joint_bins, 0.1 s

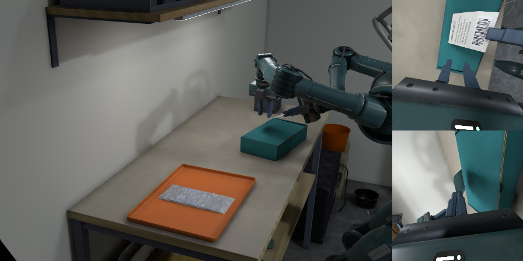R joints 100 12 -108 124 -150 99 26, 462 2 148, 90 1 -43, -43 0 -90, 0. L joints 108 27 -103 83 -68 79 -36, 517 82 160, 2 -17 -98, -100 0 -2, 29. Torso joints 332. Base. Camera -231 1622 738, 53 -77 -36, -82 -57 1

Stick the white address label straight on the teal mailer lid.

128 128 128 128 128 128 128 0 128 128 128 128 128 128 128 66 128 128 128 128
